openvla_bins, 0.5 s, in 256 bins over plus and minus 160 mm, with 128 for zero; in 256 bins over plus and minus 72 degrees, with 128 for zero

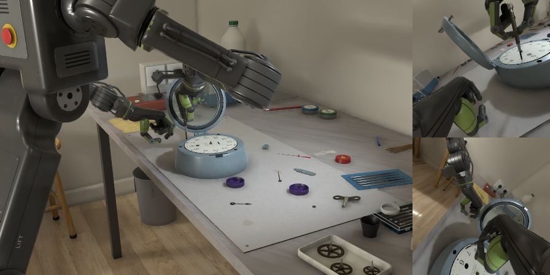R -55 -47 1441, 6 90 43, -32 -39 86, 0, tips 17 35 106, 19 52 108, 7 45 63, -10 43 56, -22 41 51. L -129 13 1586, 40 89 22, -86 45 -23, 3, tips 17 -34 107, 18 -60 107, 6 -43 74, -10 -40 66, -21 -39 59. Base. Camera 554, -4 -94 -33

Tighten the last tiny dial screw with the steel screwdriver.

128 127 128 128 108 121 0 128 128 128 128 128 128 128 128 128 128 128 128 128 128 128 128 128 128 128 128 128 8 128 128 128 128 128 128 128 128 128 128 128 128 128 128 128 128 128 128
